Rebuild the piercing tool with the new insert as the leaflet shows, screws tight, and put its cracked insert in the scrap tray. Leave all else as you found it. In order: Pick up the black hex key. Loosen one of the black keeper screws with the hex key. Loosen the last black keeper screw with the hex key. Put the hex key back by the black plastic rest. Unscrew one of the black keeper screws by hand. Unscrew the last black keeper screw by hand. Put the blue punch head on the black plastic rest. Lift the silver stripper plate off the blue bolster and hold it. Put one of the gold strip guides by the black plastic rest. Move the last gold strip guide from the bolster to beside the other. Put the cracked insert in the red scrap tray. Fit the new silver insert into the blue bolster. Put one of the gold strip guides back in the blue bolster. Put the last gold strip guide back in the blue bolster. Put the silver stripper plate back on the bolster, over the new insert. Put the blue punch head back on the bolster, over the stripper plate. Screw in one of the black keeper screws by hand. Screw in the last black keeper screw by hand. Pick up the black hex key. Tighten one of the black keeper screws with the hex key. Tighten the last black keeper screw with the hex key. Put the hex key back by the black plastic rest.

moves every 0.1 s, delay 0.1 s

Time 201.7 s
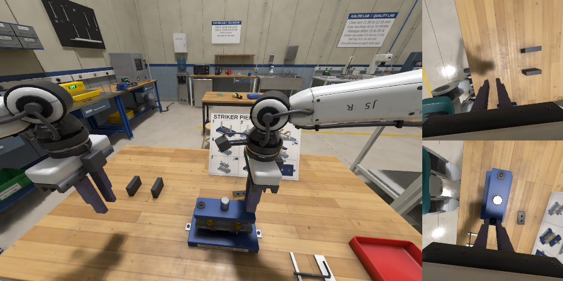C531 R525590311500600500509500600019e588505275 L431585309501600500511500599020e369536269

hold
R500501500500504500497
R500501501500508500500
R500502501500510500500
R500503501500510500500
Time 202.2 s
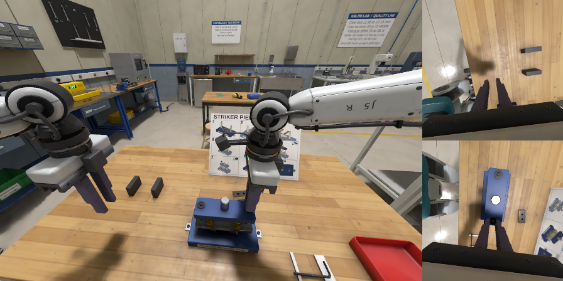C531 R525590311500600500518500598016e588505275 L431585309500600500511500599020e369536269

R500508500500507500500
R500511500
R501508500500501500500
R500503500
hold
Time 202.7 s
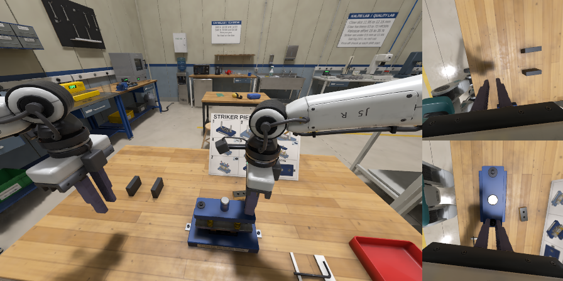C531 R525594311500600500525500597016e587505275 L431585309500600500511500599020e369536270

R500500500
R500500500500499500483
R500500500500497500500
R500500500500493500500
R500500500500483500500
R500500500500471500500
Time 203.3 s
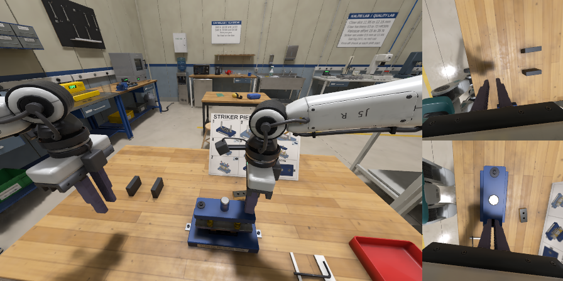C531 R525594311500600500517500599008e588506276 L431585309500600500511500599020e369536269

R500500500500457500500
R500500500500446500500
R500500500500442500500
R500500500500442500500
R500500500500441500500e505509502
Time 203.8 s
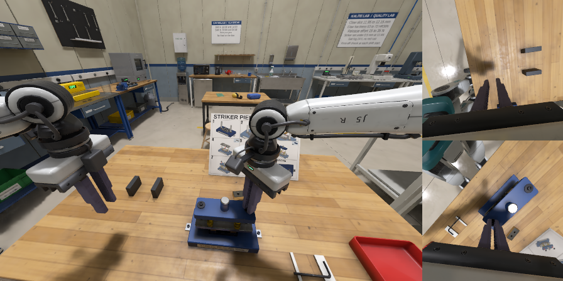C531 R525594311500600500433500574008e591513278 L431585309500600500511500599020e369536269

R500500500500441500500
R500500500500441500500
R500500500500441500500
R500500500500441500500
R500500500499441500500e502508502
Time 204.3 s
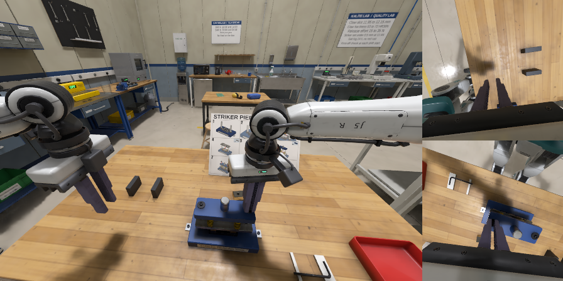C531 R525594311500600501408500462008e593519280 L431585309500600500511500599020e369536269

R500500500499441500500
R500500500500441500500
R501500500500441500500
R501500500500441500500
R501500500500441500500e501506501
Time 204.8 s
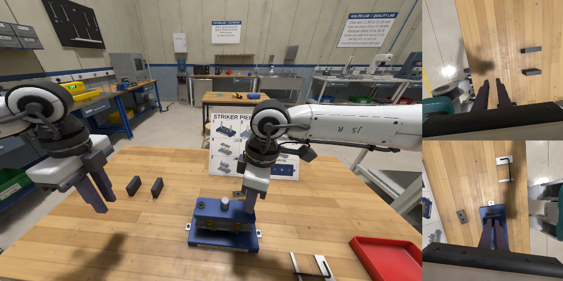C531 R525594311500600500482500402008e594524281 L431585309500600500511500599020e369536269

R501500500500442500500
R500500500500442499500
R501500500500441499500
R500500500500441500500e501505501
R501500500500441500500
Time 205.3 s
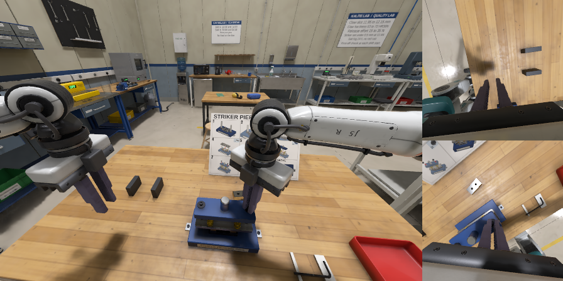C531 R525594311500600500586500449008e594528281 L431585309500600500511500599020e370536269

R500500500500441500500
R500500500500441499500
R500500500500441499500
R500500500500443500500e499503501
R500500500500453500500
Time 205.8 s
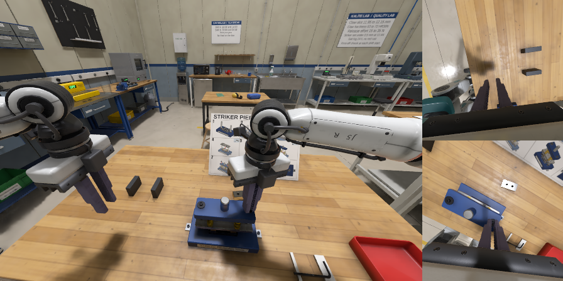C531 R525594311500600500584500554008e594531282 L431585309500600500511500599020e369536269

R500500500500466500500
R500500500500481500500
hold
hold
hold
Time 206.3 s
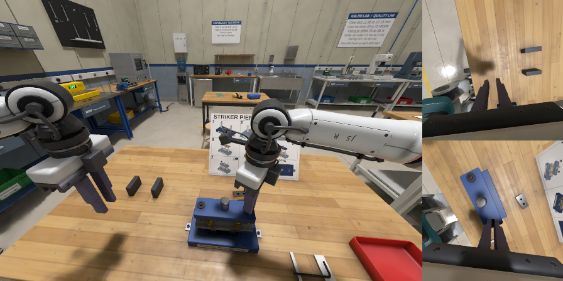C531 R525594311500600500563500578008e594532282 L431585309500600500511500599020e369536269

R500500500500503500510
R500500500500507500500
R500500500500518500500
R500500500500530500500
R500500500500543500500
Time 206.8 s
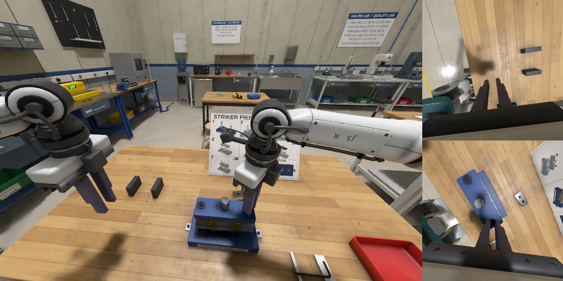C531 R525594311500600500577500564018e594532282 L431585309500600500511500599020e369536269

R500500500500553500500e499492499
R500500500500558500500
R500500500500559500500
R500500500500559500500
R500500500500559501500
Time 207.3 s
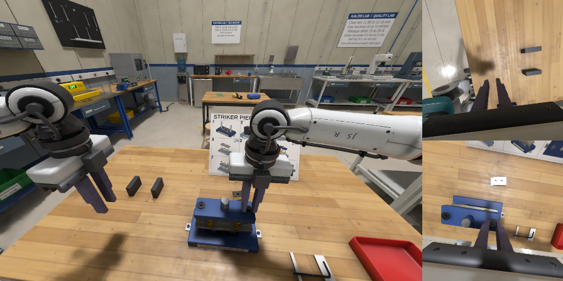C531 R525594311501600500591499458018e594528282 L431585309500600500511500599020e369536269

R500500500500559501500e501491497
R500500500500559500500
R500499500500558500500
R500500500500558500500
R500500500500559500500
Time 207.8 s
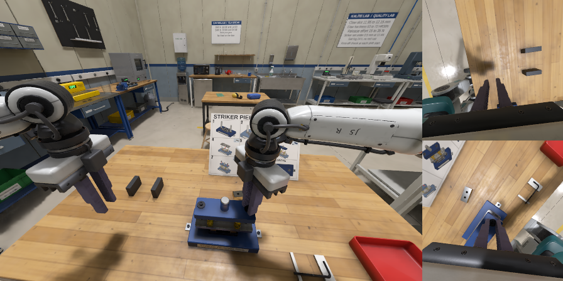C531 R525593311500600500503500400018e593524281 L431585309500600500511500599020e369536269

R500500500500559500500e498490498
R500500500501559500500
R500500500501559500500
R500500500500559501500
R500500500500559500500e498489497
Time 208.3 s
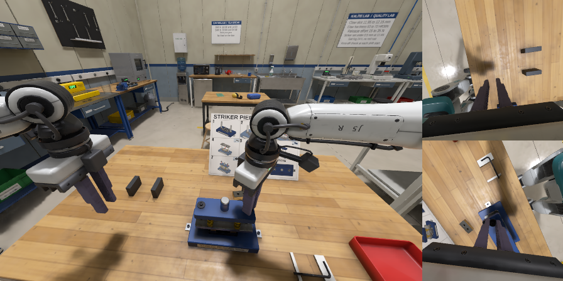C531 R525594311500600500417500444018e593520280 L431585309500600500511500599020e369536270

R500500500500559500500
R499499500500559500500
R500500500500559500500
R500500500500558500500e496487496
R500500500500558500500
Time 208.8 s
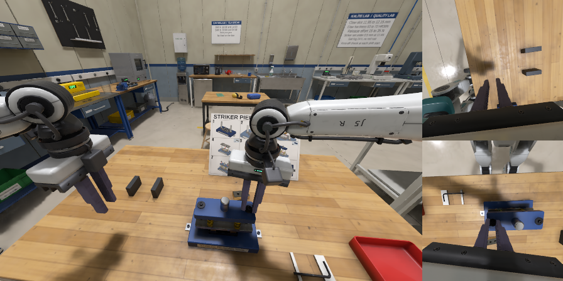C531 R525594311500600500413500549018e591514278 L431585309500600500511500599020e369536269

R500500500500559500500
R500500500500559500500
R500500500500557500500
R500500500500547500500
R500500500500534500500e495489496
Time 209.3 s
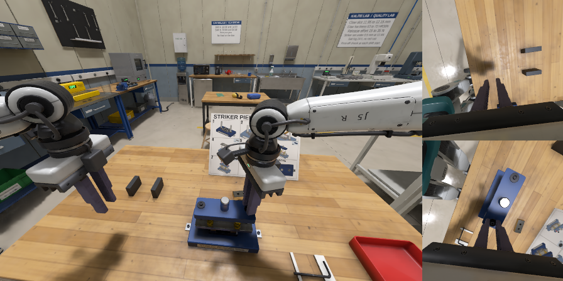C531 R525594311500600500509500600018e589507276 L431585309500600500511500599020e369536270

R500500500500518500500
R500499500500506500500
hold
hold
R500500500500497500482
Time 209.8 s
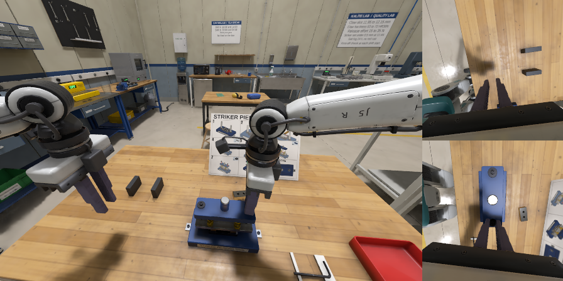C531 R525594311500600500525500597018e588505275 L431585309500600500511500599020e369536269

R500500500500492500500
R500500500500482500500
R500500500500471500500
R500500500500457500500
R500500500500447500500
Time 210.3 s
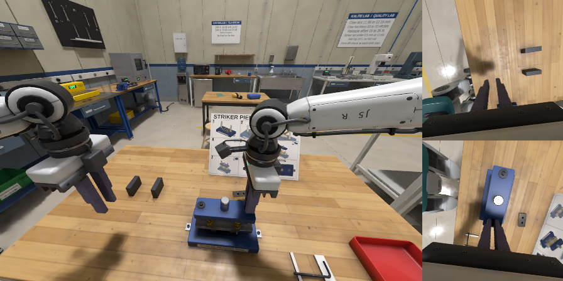C531 R525593311500600500491500600008e589509276 L431585309500600500511500599020e369536269

R500500500500442500500
R500500500500441500500
R500500500500441500500
R500500500500441500500e503510503
R500500500500441500500
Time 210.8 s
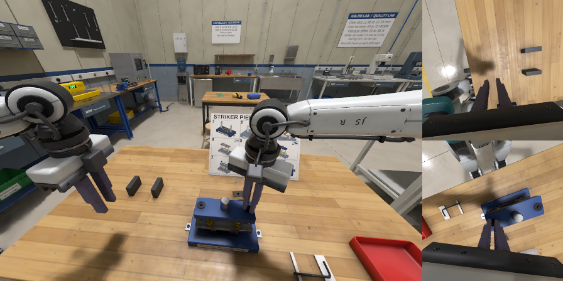C531 R525593311500600500404500527008e592516279 L431585309500600500511500599020e369536269

R500500500500441500500
R500500499500441500500
R500500499500441500500e502508502
R501500500500441500500
R501500500499441500500
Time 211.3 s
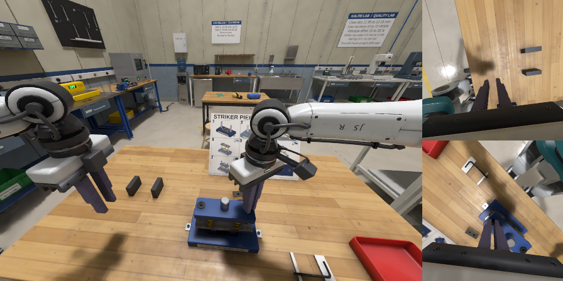C531 R525593311500600501425500434008e593521280 L431585309500600500511500599020e369536269

R501500500499442499500
R501500500500442499500e500506502
R501500500500441500500
R501500500500441500500
R501500500500441500500
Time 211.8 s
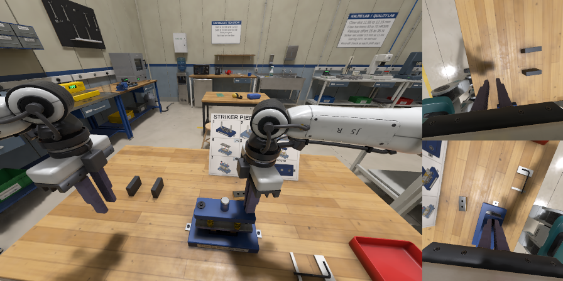C531 R525594311500600500526500403007e594526281 L431585309500600500511500599020e370536269

R501500500500441500500e500505501
R501500500500441499500
R501500500500441499500
R501500500500441500500
R500500500500441500500
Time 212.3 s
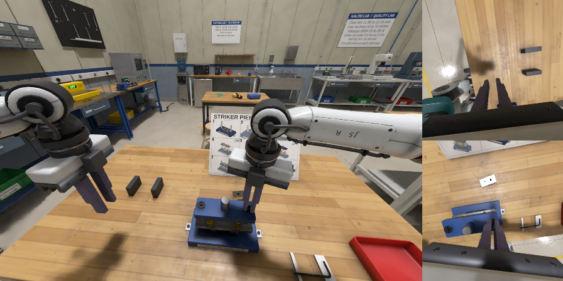C531 R525593311500600500600500491007e594530282 L431585309500600500511500599020e370536269

R500500500500441499500e500504501
R500500500500443500500
R500500500500453500500
R500500500500466500500
R500500500500481500500
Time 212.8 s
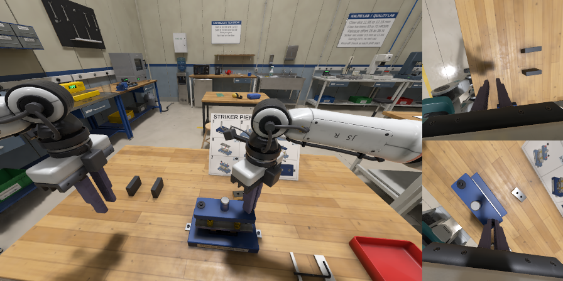C531 R525593311500600500571500571007e594533282 L431585309500600500511500599020e369536269

hold
hold
hold
R500500500500503500510
R500500500500508500500
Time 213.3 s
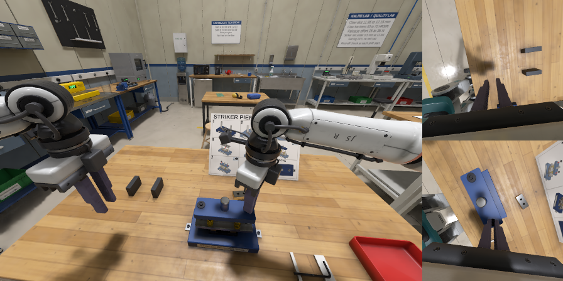C531 R525593311500600500563500578007e594533282 L431585309500600500511500599020e369536269

R500500500500518500500
R500500500500529500500e500494499
R500500500500543500500
R500500500500553500500
R500500500500558500500
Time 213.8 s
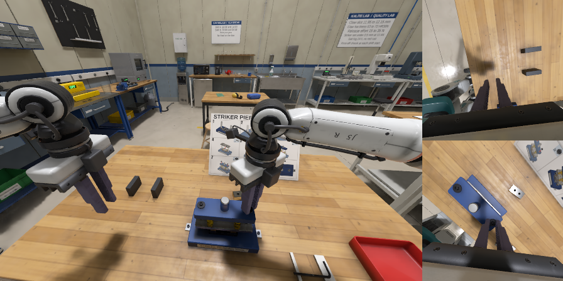C531 R525593311500600500594500534017e594531282 L431585309500600500511500599020e369536270

R500500500500559500500e500491498
R500500500500559500500
R500500500500559500500
R500500500500559500500
R500500500500559500500
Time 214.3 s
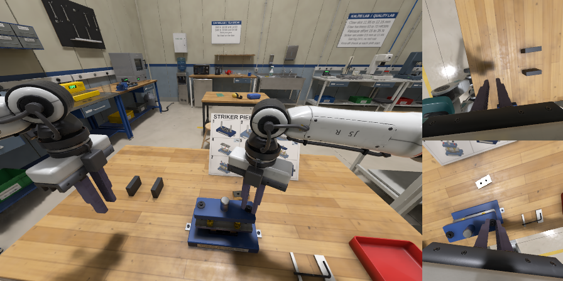C531 R525593311501600500564500423017e594527281 L431585309500600500511500599020e369536269

R500500500500559501500e499491498
R500500500501559501500
R500500500501559500500
R500500500500558500500
R500500500500558500500
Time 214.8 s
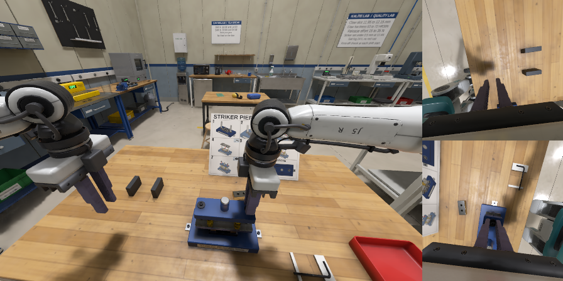C531 R525594311500600500470500405017e593523280 L431585309500600500511500599020e369536270

R500500500500559500500e498489497
R500500500500559501500
R500499500500559500500
R500500500500559500500
R499500500501559500500e497488497
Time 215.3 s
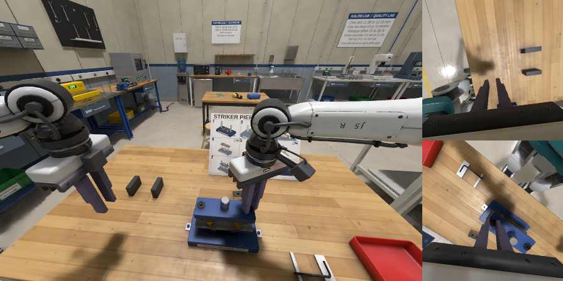C531 R525593311500600500400500496017e592517279 L431585309500600500511500599020e369536269

R500500500500559500500
R500499500500559500500
R500500500500559500500
R500500500500558500500e495485495
R500500500500558500500
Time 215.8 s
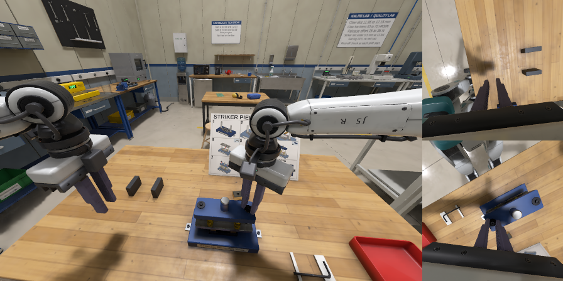C531 R525593311500600500442500582017e590511277 L431585309500600500511500599020e369536269

R500500500500557500500
R500500500500547500500
R500500500500534500500
R500500500500519500500
hold
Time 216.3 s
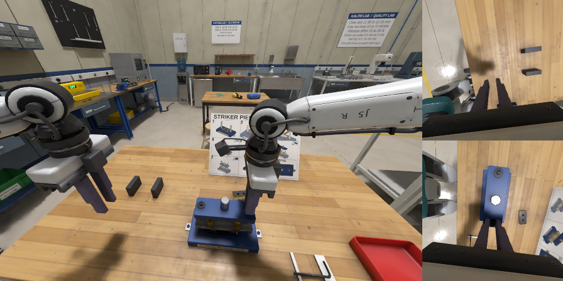C531 R525593311500600500523500597017e588506276 L431585309500600500511500599020e369536269

hold
R500500500500497500482
R500500500500492500500
R500500500500482500500
R500500500500471500500
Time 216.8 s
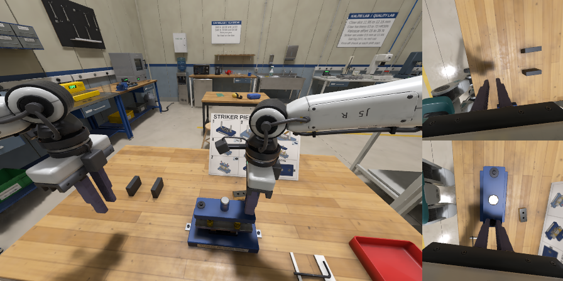C531 R525593311500600500512500599017e588507276 L431585309500600500511500599020e369536270

R500500500500457500500
R500500500500446500500
R501500500500442500500
R501500500500442500500e504510503
R500500500500441500500
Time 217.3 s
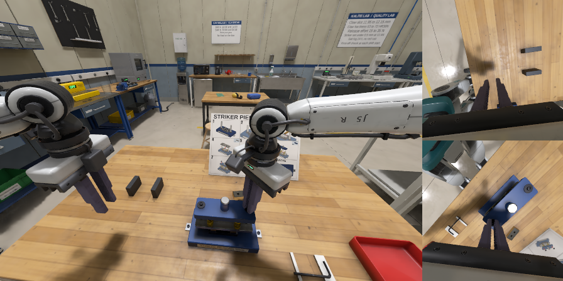C531 R525593311500600500433500574007e591513278 L431585309500600500511500599020e370536269

R500500500500441500500
R500500500500441500500
R500500500500441500500
R500500500500441500500e502508502
R500500500500441500500
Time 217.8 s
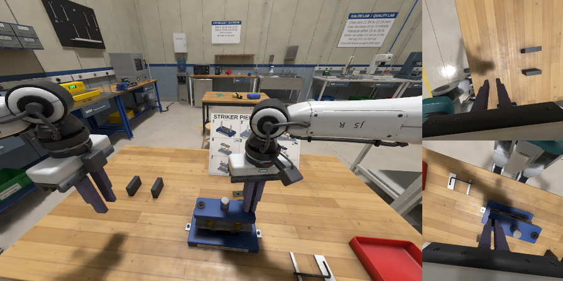C531 R525593311500600500408500462007e593519280 L431585309500600500511500599020e369536269

R500500500500441500500
R500500500500441500500
R500500500500441500500e501507502
R500500500500441500500
R500500500500441500500
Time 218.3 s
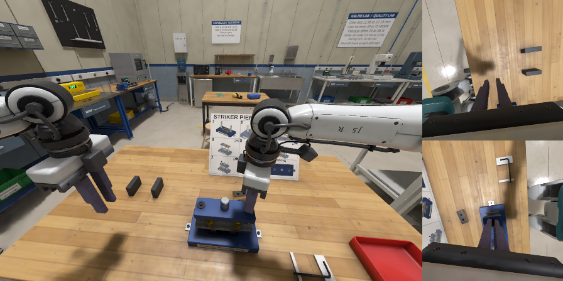C531 R525593311500600500482500402007e594524281 L431585309500600500511500599020e369536269

R500500500500441499500
R500500500500442499500
R500500500500442500500e500505501
R500500500499441500500
R500500500500441500500
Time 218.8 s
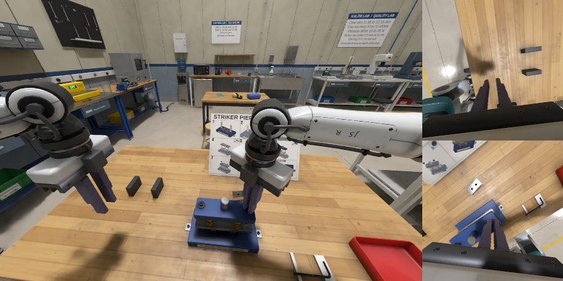C531 R525593311500600500580500440007e594528282 L431585309500600500511500599020e369536269

R500500500500441500500
R500500500500441500500e500504501
R500500500500441500500
R500500500500443500500
R500500500500453499500
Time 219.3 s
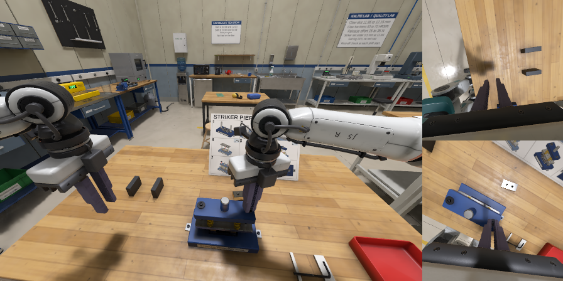C531 R525593311500600500584500554007e594532282 L431585309500600500511500599020e369536269

R500500500500466499500
R500500500500481500500
hold
hold
hold
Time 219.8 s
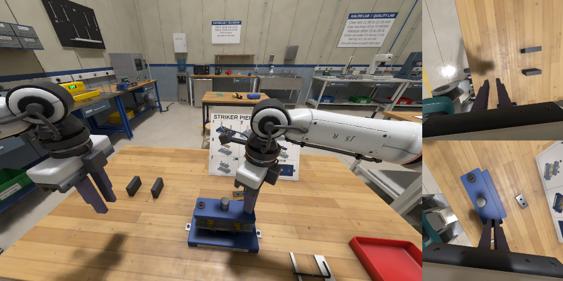C531 R525593311500600500563500578007e594533283 L431585309500600500511500599020e369536269

R500500500500503500510
R500500500500507500500
R500500500500518500500
R500500500500530500500
R500500500500543500500e501493498
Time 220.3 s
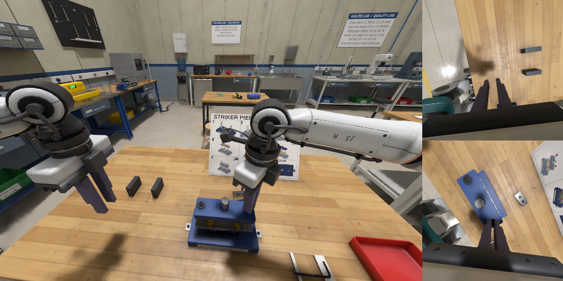C531 R525593311500600500577500564017e594532282 L431585309500600500511500599020e369536269

R500500500500553500500
R500500500500558500500
R500500500500559500500
R500500500500559500500
R500500500500559500500e501492498
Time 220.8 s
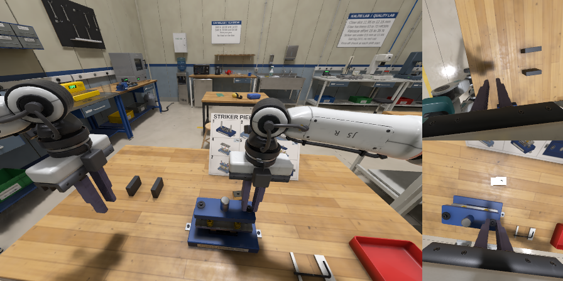C531 R525593311500600500591499458017e594529282 L431585309500600500511500599020e369536270

R500500500501559500500
R500500500501559500500
R500500500500558501500e500493498
R500500500500558501500
R500500500500559500500
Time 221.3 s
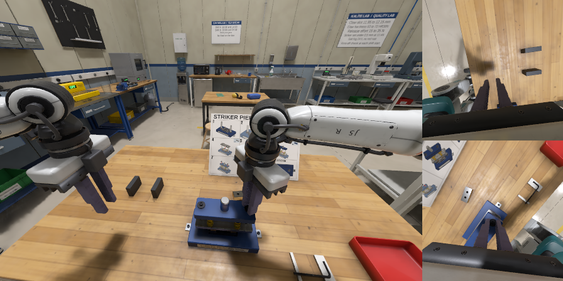C531 R525593311500600500503500400017e594525281 L431585309500600500511500599020e369536269

R500500500500559500500e500490497
R500500500500559500500
R500499500501559500500
R500500500500559500500
R500500500500559500500e498489497
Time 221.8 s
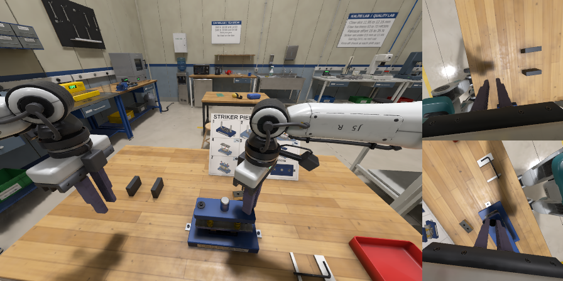C531 R525593311500600500417500444017e593520280 L431585309500600500511500599020e369536269

R500500500500559500500
R500500500501559500500
R500500500501559500500
R500499500500558500500e497487496
R500500500500558500500
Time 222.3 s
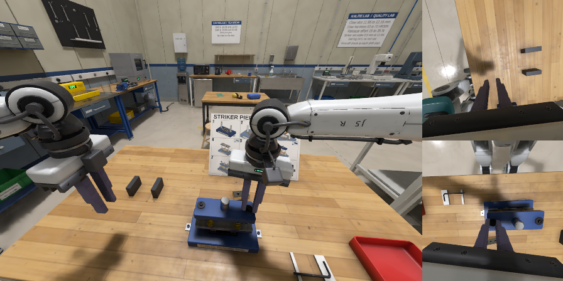C531 R525593311500600500413500549017e591514278 L431585309500600500511500599020e369536269

R500500500500559500500
R500500499500559500500
R500500500500557500500
R500500500500547500500
R500500500500534500500e496490496
